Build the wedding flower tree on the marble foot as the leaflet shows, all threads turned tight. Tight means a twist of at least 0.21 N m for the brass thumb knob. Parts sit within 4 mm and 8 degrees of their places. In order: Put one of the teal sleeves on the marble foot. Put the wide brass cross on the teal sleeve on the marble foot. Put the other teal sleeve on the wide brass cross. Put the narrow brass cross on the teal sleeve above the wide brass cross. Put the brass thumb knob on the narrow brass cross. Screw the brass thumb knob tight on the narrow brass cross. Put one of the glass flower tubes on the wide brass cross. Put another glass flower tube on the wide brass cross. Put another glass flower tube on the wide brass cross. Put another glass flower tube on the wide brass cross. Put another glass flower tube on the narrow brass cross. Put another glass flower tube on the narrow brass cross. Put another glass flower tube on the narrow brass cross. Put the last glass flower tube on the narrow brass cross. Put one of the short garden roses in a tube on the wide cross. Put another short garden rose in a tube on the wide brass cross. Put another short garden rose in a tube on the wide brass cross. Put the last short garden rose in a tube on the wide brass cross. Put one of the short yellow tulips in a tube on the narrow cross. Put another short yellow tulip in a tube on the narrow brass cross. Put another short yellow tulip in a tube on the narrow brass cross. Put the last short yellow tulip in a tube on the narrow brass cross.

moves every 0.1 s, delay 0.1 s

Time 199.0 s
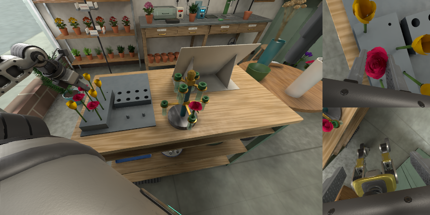C548 R559516283500600500587500450110e600473225 L411586363514590540594500466030e384547272 E530548

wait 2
L500489500
L500478500
L501471500e500497506
L501468500e500496508
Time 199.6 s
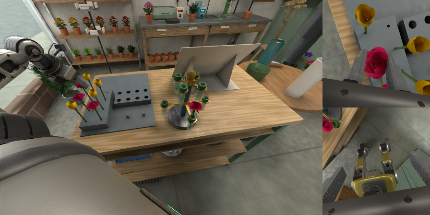C548 R559516283500600500587500450110e600473225 L411578363514590540594500466031e384545273 E530548

L500460500e500495510
L500454500e501492516
L501448500e501489518
L503447499500501500500e502486521
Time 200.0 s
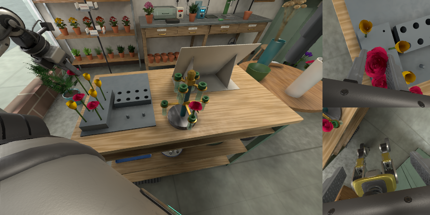C548 R559515283500600500587500450110e600473225 L411559363514590540594500466031e384542279 E530548

L513450497500504500500e504484525
L525455495499508500500e505483526
L538467492499513500500e506484524
L548480490500516500500e505487518
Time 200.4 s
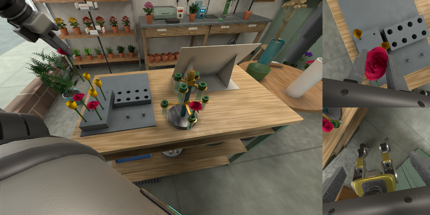C548 R559515283500600500587500450110e600473225 L421540360519591538589500455031e386535289 E530548

L554492489500517500500e505489515
L555499488500518500500
L556504488500518500500
L556507488499518500500
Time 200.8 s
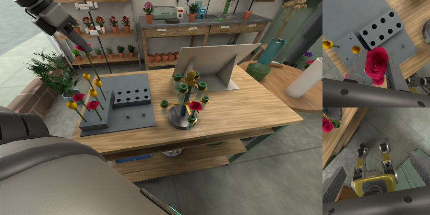C548 R559515283500600500587500450110e600473225 L444538355527591532575501434031e388530296 E530548

L555508488499518500500
L555508488500518500500
L555508488500518499500
L555508488500518499500
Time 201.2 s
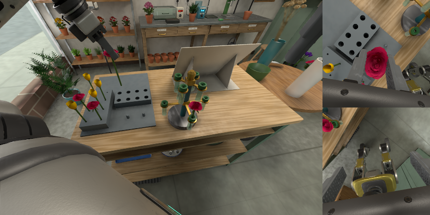C548 R559515283500600500587500450110e600473225 L468542350534591523555501416031e393524304 E530548

L554508488500518500500
L554508488500518500500e524480526
L554509488500517500500
L552509488500517500500
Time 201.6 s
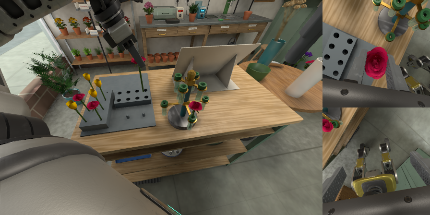C548 R559516283500600500587500450110e600473225 L491545345538591513531501405031e404516316 E530548

L546513489500515500500
L538515492500512499500
L523514495500508499500
L510511498
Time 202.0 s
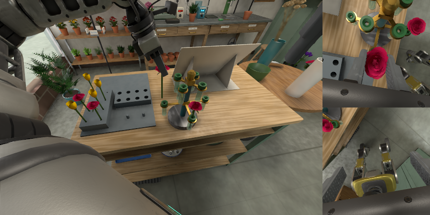C548 R559516283500600500587500450110e600473225 L507551341540591506513500401031e415513324 E530548

L502506500500501500500
L500502500
hold
hold
L500505500
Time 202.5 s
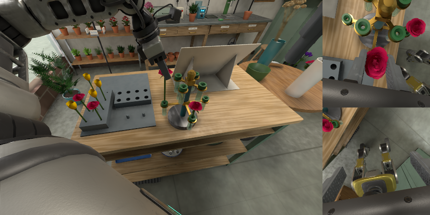C548 R559516283500600500587500450110e600473225 L507553341540591505513500401031e415513324 E530548

L499511500
L499515500
L500516500
L500523500e497503499
